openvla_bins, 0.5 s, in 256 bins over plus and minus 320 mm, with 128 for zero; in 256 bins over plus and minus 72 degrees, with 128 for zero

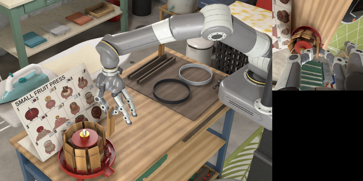R -105 80 1515, -3 85 53, 90 25 -35, 2, tips 0 -14 175, 30 94 177, 0 12 178, -30 100 175. Base. Camera 1266, 0 -79 -61

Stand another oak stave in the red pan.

122 163 129 128 127 127 0 128 128 128 128 128 128 128 128 128 128 128 128 128 128 128
